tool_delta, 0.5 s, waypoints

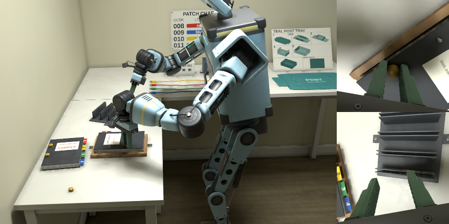R -212 707 1685, -40 90 -18, 2 21 98, 45. L -197 790 1335, -1 100 0, -67 0 74, 20. Base. Camera 1692, -1 43 90, 100 2 0

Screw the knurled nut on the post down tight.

R500500500 L497500500501500573480 B500500500
